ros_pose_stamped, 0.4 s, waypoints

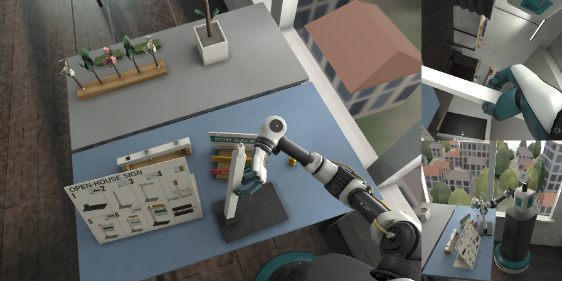R 466 -189 1025, 58 75 -31, -74 64 18, 25, tips 15 27 124, 24 66 126, 6 66 125, -10 43 56, -22 42 51. Base. Camera 327 61 1891, 29 -37 -88, -87 -47 -9
pose: {position: {x: 0.4658, y: -0.1893, z: 1.0250}, orientation: {x: -0.287, y: 0.756, z: 0.309, w: 0.501}}
gripper: {position: 0.0246}
thumb: {thumb_x: 0.0154, thumb_y: 0.0265, thumb_z: 0.1242}
index: {index_x: 0.0237, index_y: 0.0663, index_z: 0.1257}
middle: {middle_x: 0.0060, middle_y: 0.0660, middle_z: 0.1253}
ring: {ring_x: -0.0103, ring_y: 0.0428, ring_z: 0.0557}
little: {little_x: -0.0217, little_y: 0.0418, little_z: 0.0510}
base: {forward: 0.0000, left: 0.0000, turn_left: 0.000}

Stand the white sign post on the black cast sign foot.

pose: {position: {x: 0.4656, y: -0.1385, z: 1.0200}, orientation: {x: -0.347, y: 0.787, z: 0.213, w: 0.463}}
gripper: {position: 0.0099}
thumb: {thumb_x: 0.0160, thumb_y: 0.0465, thumb_z: 0.1182}
index: {index_x: 0.0225, index_y: 0.0562, index_z: 0.1225}
middle: {middle_x: 0.0056, middle_y: 0.0562, middle_z: 0.1214}
ring: {ring_x: -0.0104, ring_y: 0.0431, ring_z: 0.0554}
little: {little_x: -0.0210, little_y: 0.0410, little_z: 0.0518}
base: {forward: -0.0001, left: 0.0001, turn_left: -0.001}
